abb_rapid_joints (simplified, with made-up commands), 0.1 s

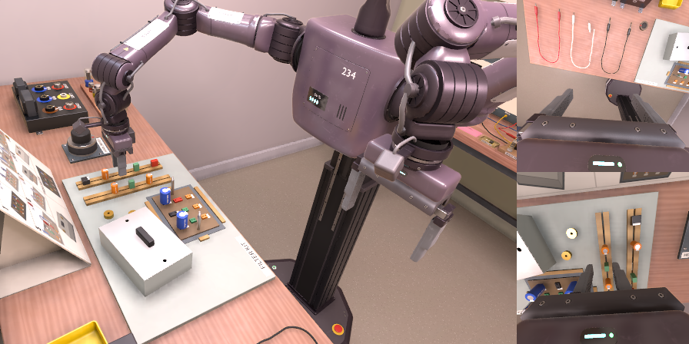R joints 97 55 -114 83 -72 6 125, 516 -364 113, 0 1 -100, -11 -99 0, 36. L joints -11 141 23 102 -81 50 123, 433 340 429, 0 0 -100, 0 -100 0, 110. Torso joints 789. Base. Camera 870 486 789, -59 -55 -59, -74 65 14
T_ROB_R: MoveAbsJ [96.5,55.3,-113.7,83.3,-72.1,6.1,124.7], v10, fine, tool0;
T_ROB_R: g_MoveTo 35.6;
T_ROB_L: MoveAbsJ [-11.2,141.3,23.4,102.3,-81.0,49.7,122.9], v10, fine, tool0;
T_ROB_L: g_MoveTo 110.0;
Set_torso [789.1];
Set_base [0.0,0.0,0.0];

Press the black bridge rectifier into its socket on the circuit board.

T_ROB_R: MoveAbsJ [95.4,51.3,-114.7,69.7,-71.9,10.0,115.3], v600, fine, tool0;
Set_base [-0.1,-0.1,0.0];
